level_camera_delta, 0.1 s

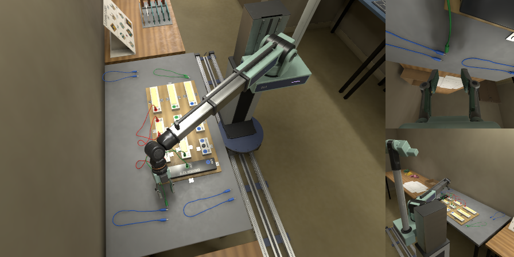R -120 989 252, 16 83 -54, 88 13 46, 50. Base. Camera 1096, 0 86 52, 100 0 0

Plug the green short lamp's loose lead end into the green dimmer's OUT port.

R490533483489512483500 B500500500
